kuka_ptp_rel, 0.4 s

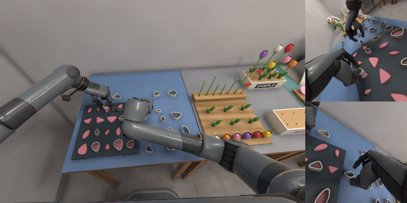R joints 31 17 -64 105 -2 -100 87, 487 31 52, -1 0 -100, 96 -29 -1, 17, tips 17 23 124, 26 70 125, 6 44 75, -13 40 66. L joints 30 59 -34 98 95 -69 -56, 546 228 65, 1 0 -100, -12 99 0, 9, tips 17 -29 124, 25 -64 125, 6 -44 65, -13 -41 58. Torso joints 670. Base. Head -2 52. Camera 125 -1 617, 61 -2 -79, -3 -100 0

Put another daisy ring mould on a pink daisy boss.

R: PTP_REL {A1 0.06, A2 -0.13, A3 -0.07, A4 -0.12, A5 -0.03, A6 -0.04, A7 0.04}
R: GRIP(17.7)
L: PTP_REL {A1 -0.30, A2 -0.28, A3 -0.11, A4 -0.54, A5 -0.03, A6 0.27, A7 -0.47}
L: GRIP(0.0)
